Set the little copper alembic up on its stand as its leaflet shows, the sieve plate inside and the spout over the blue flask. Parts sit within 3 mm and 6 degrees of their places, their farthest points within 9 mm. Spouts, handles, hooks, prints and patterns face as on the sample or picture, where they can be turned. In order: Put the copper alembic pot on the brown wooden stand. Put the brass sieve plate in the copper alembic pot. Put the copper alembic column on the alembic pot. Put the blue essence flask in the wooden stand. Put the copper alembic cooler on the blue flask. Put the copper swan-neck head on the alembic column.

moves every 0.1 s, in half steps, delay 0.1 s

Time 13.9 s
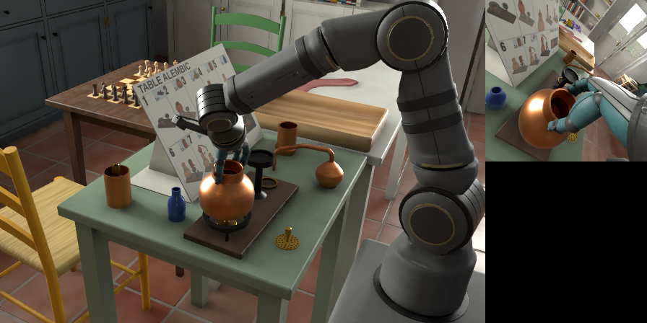C529 R498624463487599508553500585056t513506605i520575605m505575605e558540414

Rm500494499
R501500503499500497500t501521498i499487500m500491499
R501504506497500493500t502532494i498482499m500486498
R501508506495500492500t504542488i498477497m500481496
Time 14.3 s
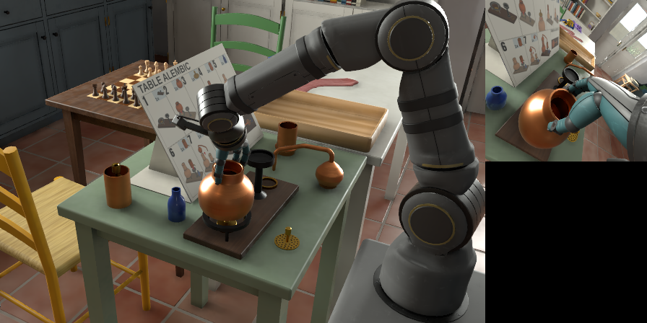C529 R498624463487599508552500585057t513505605i520575605m505575605e558540414

R501510506t504543488i498476497m500481496
R501516503t504542488
R500524500t503539489i498477497m500482496
R500526500t503534492i498481498m500485497
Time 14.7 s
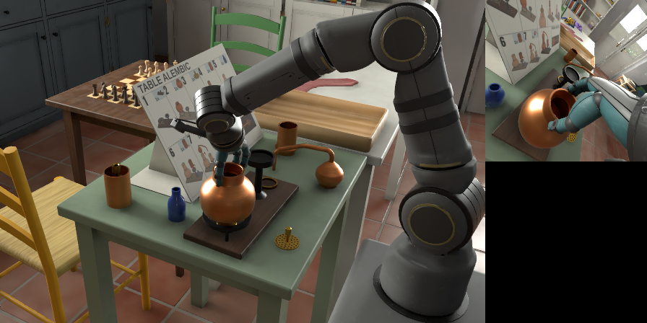C529 R498626464490599506552500585056t513506605i520575605m505575605e556541416

Rt502527495i499485499m500488498
Rt502521498i499488500m501492499
Rt501517499i499490500m501494500
Rt501515499i499491500m501495500
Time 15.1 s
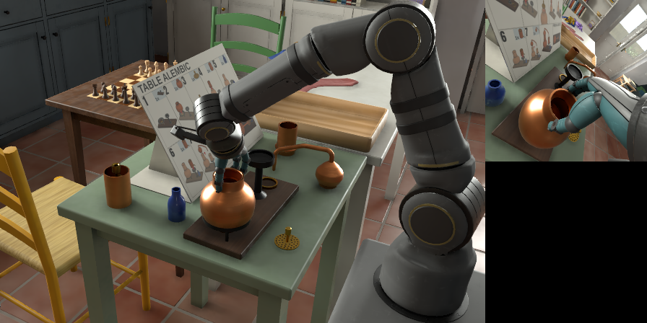C529 R498629464490599506552500585057t513506605i520575605m505575605e555541416

Ri499490500
R500502500t501514499i499492500
Rt500505500i500497500m500498500
R500500500t500499500i500501500m500501500
R499498502t500499500i500501500
R499496502t500498500i500502500m500502500
R502488501t500498500i500502500m500503500
R503480499498498499500t500493500i500505500m500506500
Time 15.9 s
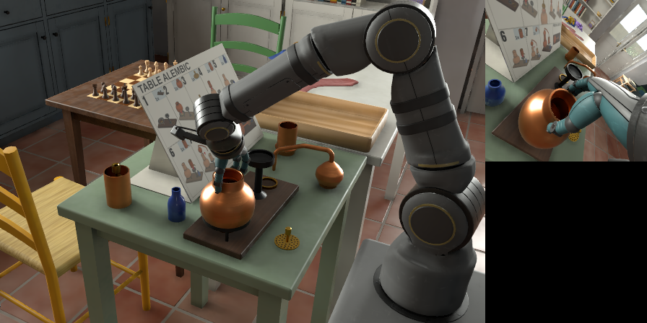C529 R498629463490599506552500585061t513503604i520577605m505577605e555541416

R508464495t500490500i499507500m500509500
R516454489498498496500t500493500m500505500
R547466475497494491500i500503500
R580492464493490486500
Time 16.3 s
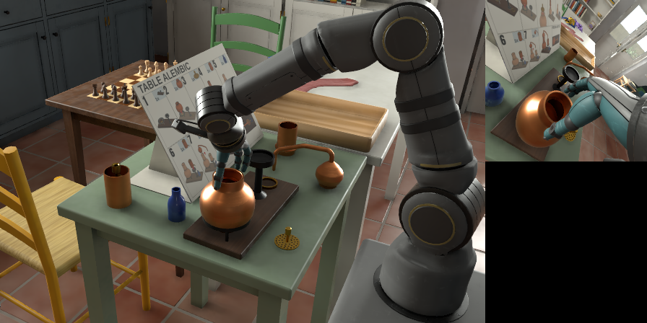C529 R499624463491599505551500586078t513494604i520584605m506585605e558540415

R607528459488486478500
R615558465486482474500
R610586480485482471500
R596604495485482471500t500501500
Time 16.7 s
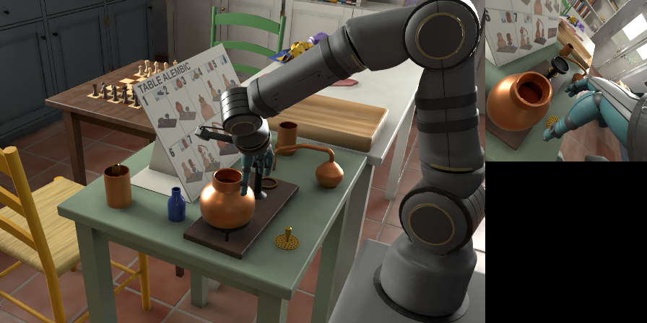C529 R514626457500600500546500589079t513493604i520585605m506584605e566537409

R573602509489486476500
R549590517492488483500
R526558515495492490500
R512532510
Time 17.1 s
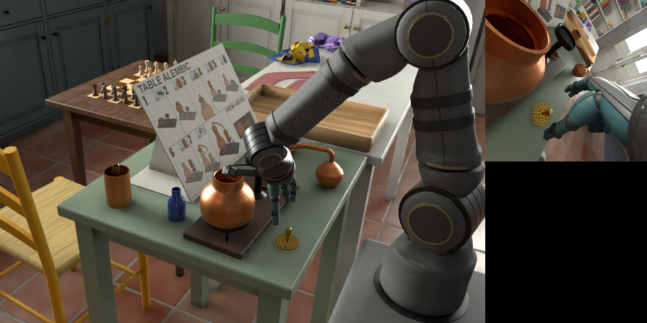C529 R527642457514599494537500593078t513494604i520585605m506584605e563538412

hold
hold
hold
hold
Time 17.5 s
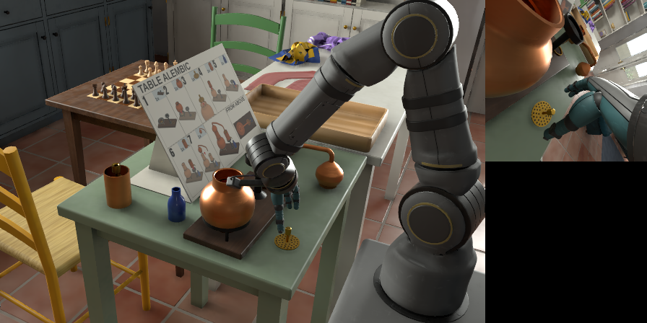C529 R529646458516598493536500593078t513494604i520585605m506584605e561539415

hold
hold
R499498502
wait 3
R503510499t500503500i500497500m500497500
R504520498502502501500t500509500i500491500m500492500
R505530496t500512500i500488500m500488500
R505534496t500511500i500489500m500488500
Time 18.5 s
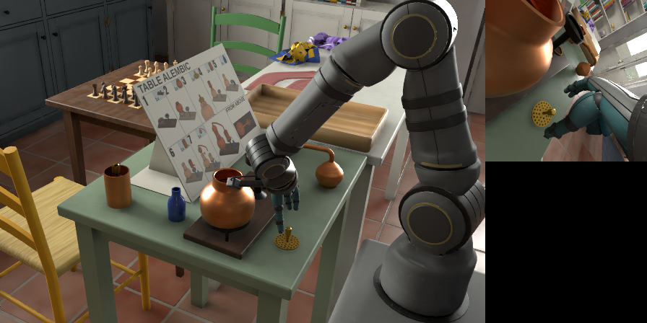C529 R529647458516598493536500593070t513498605i520581606m506581605e560539415

R506534499t500512500i500489500m500488500
R506532499t500512500i500488500m500488500
R504524500t500511500i500488500m500488500
Rt500510500i500488500m500488500
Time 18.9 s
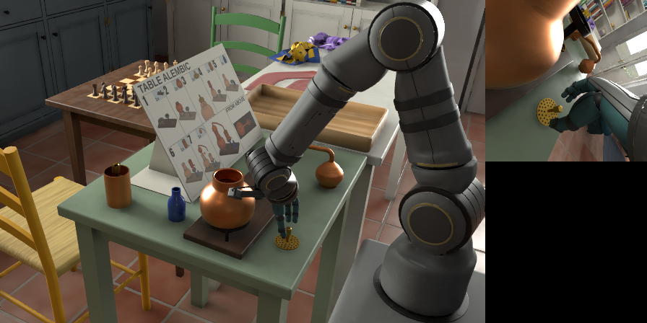C529 R530652457516599494536500593041t513512605i520566606m506566605e557541417

Rt500509500i500494500m500495500
Rt500503500i500495500m500495500
Rt500504500
Rt500505498i499495499m500496499
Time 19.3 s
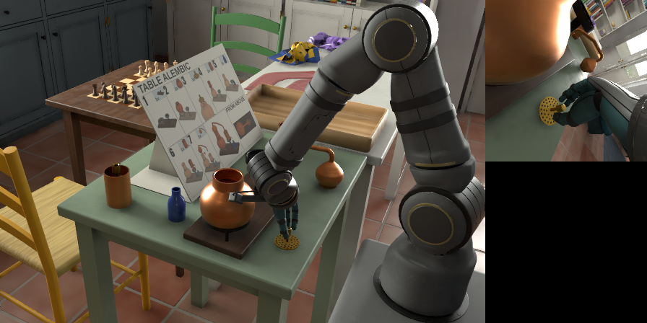C529 R530654457516599494537500593021t513523605i520556606m506556605e556542418

Rt500504500i500495500m500496500
Rt500504500i500495500m500495500
Ri500495500m500495500
Rt500504500i500494500m500495500
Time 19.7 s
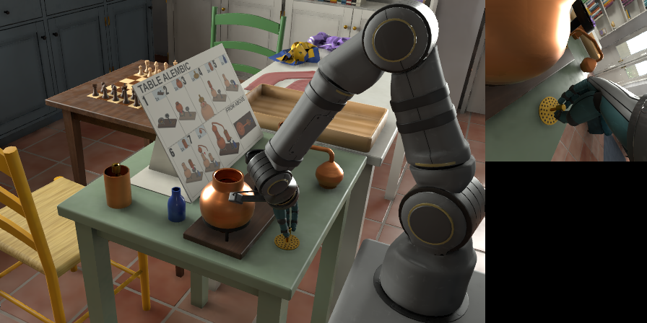C529 R530654457516599494537500593011t513527604i520550606m506551605e556542418

Rt499500500i500499500m500495500
Rt500501500i500498500m500499500
Rt501507498i499496498m500498498
R500500500t501512497i499494498m499497498
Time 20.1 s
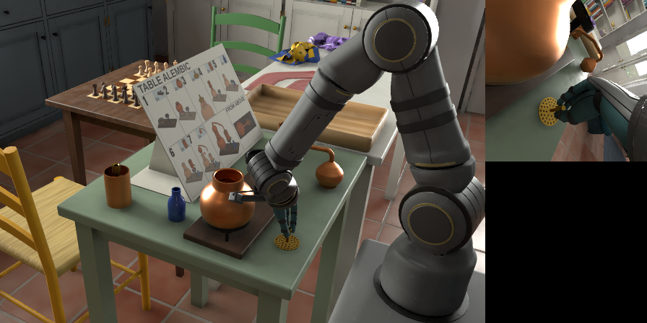C529 R530654457516599494537500593008t513526605i520548606m506547606e556542418

R500488500
R500468500t501511497m500495498
R496436502i498494498
R493406503
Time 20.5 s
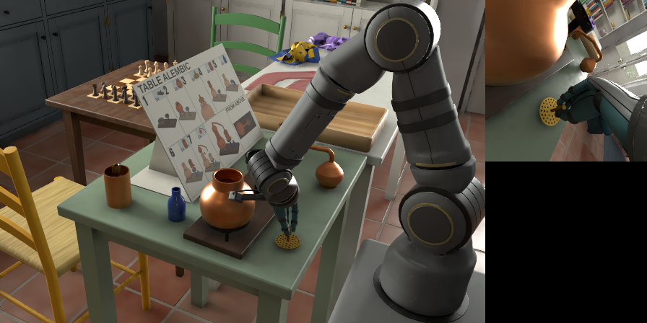C529 R530652457516599494537500593005t513529605i521547606m505547605e557541417

R485382505
R477370506t502511496m499494497
R463368509t502513496i498493498
R447372511t502514495i498492497m499493497
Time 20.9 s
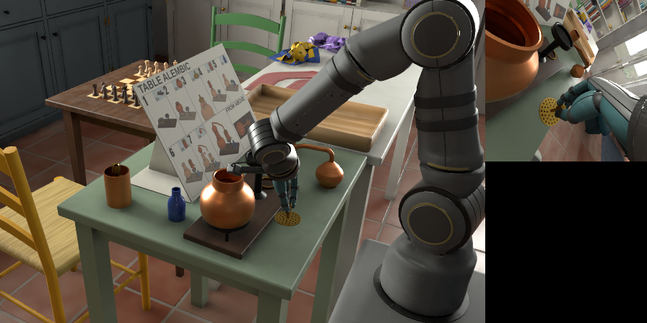C529 R529636458516599494537500593005t513529605i520547606m506547605e566537410

R431382515500500500500
R412396519
R395422523
R381454526
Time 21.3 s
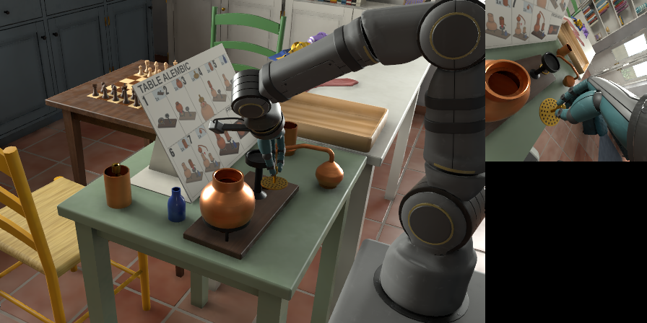C529 R519616460516599494537500593005t513529604i520546606m505547605e569536407

R389490524
R412522519
R445534512
R472528506
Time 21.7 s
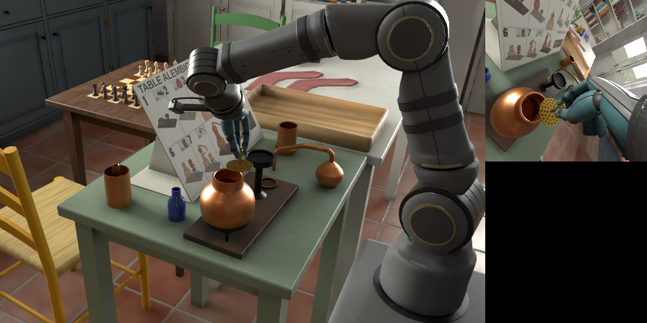C529 R501612463516599494537500593005t513529604i520546606m505547605e557540415

hold
hold
hold
hold
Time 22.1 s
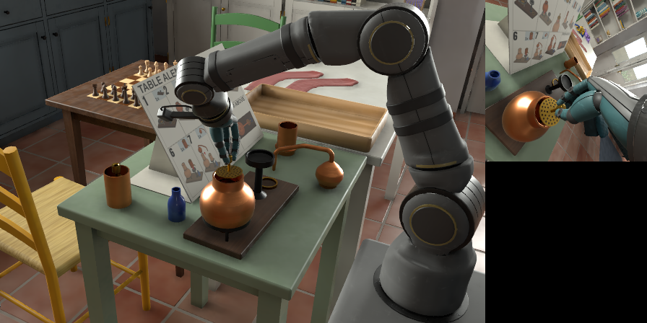C529 R498615464516599494537500593005t513529604i520546606m505547605e553542417

R500500500505500508500
R500502500509498513500
R500504500
R502506501
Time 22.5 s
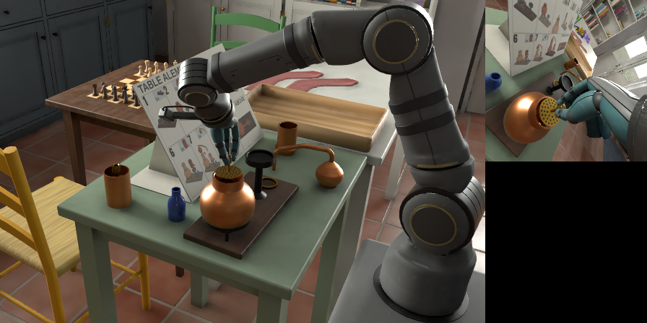C529 R498616464512599497536499593005t513529604i520546606m505547605e554542416

R499514502
R499526502
R500534500
R500536500
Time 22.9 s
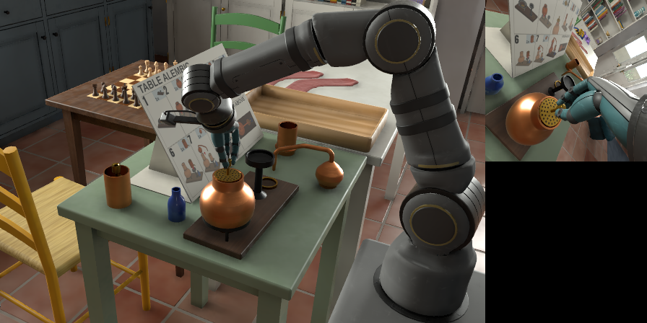C529 R498618464510599498536498593005t513529604i520546606m505547605e555541416

R500526500
hold
hold
hold
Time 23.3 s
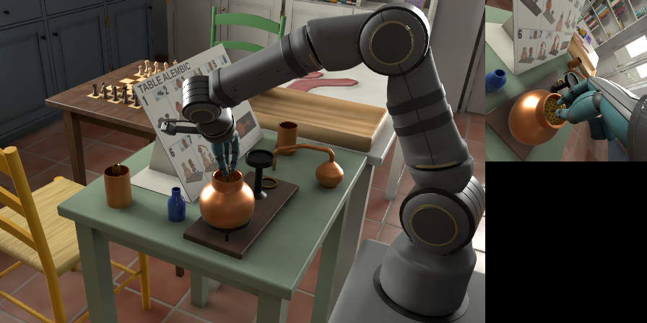C529 R498622464510599498536498593005t513529604i520546606m505547605e553542417

Rt501510497i499494498m500495498
R501498503t500503499i500498499m500498499
R501496503t500499500i500501500m500501500
R499494502t500499500i499502500
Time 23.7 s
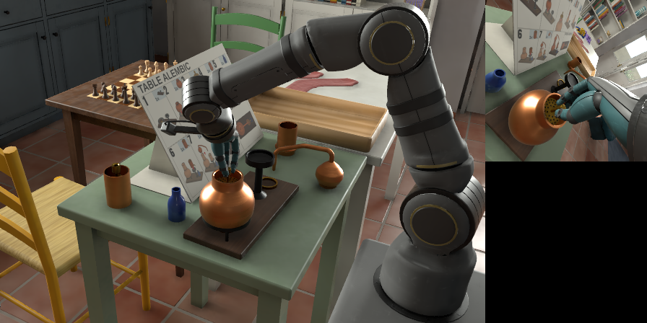C529 R498622464510599498536498593006t513528605i521547606m505547605e553542417

R499488502t500499500i499502500m500502500
R499480502t500498500i500502500m500503500
R498464503t500495500i500507500m500507500
R501450513502502501500t500490500i500512500m500511500
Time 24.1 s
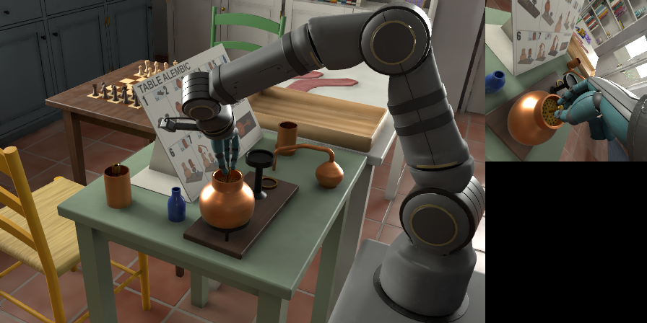C529 R498620464510599498536498593011t513526605i520550606m505550606e554542416

R513450542501504503500t500486500i500516500m500515500
R532460575502506504500t500483500i500517500m500517500
R549476605503508507500t500482500i500517500m500518500e521498523
R559488623503510509500t500481499i500517499m500518499
